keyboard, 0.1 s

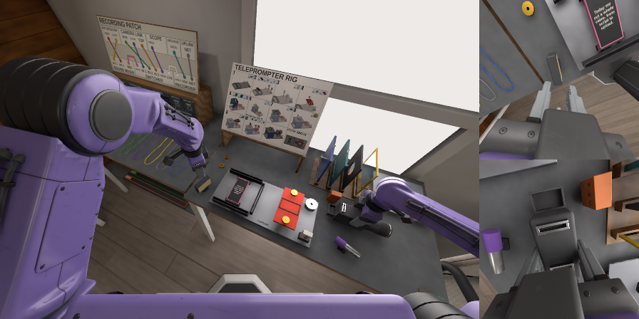R 447 664 251, 2 100 5, 43 -6 90, 58. L -159 572 393, -1 100 -1, 43 0 -91, 29. Base. Head 0 52. Camera 1529, 0 78 62, 100 0 0

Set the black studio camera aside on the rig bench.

R> f2 z11
